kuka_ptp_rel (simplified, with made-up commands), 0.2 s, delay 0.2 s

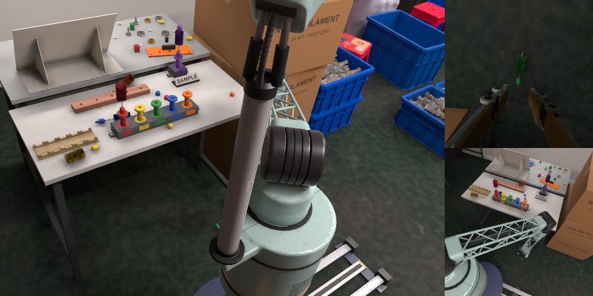R joints 38 103 98 162 38 -19, 530 -315 217, 32 -2 -95, 6 100 0, 48. Torso joints 155. Base. Camera -435 635 1858, 56 -49 -67, -57 -81 11

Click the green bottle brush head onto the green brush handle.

SET_torso({t1 -16.0})
